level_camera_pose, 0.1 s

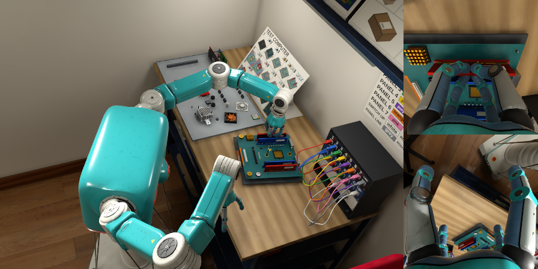R 119 1085 669, 0 100 -1, -14 1 99, 126, tips 0 -73 123, 72 0 123, 0 72 123, -72 0 123. L 386 1250 1173, -2 100 0, 64 1 77, 6, tips 0 9 123, 9 0 122, 0 -10 123, -10 0 123. Base. Camera 1326, 4 73 68, 100 -5 0
R530771417500600499486501599126t500500500i500500500m500500500r500500500 L596812543498600500564501577006t500500500i500500500m500500500r500500500 B500500500

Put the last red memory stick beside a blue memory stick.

L596814543498600500564501577000t500482489i476500483m499526483r524500483
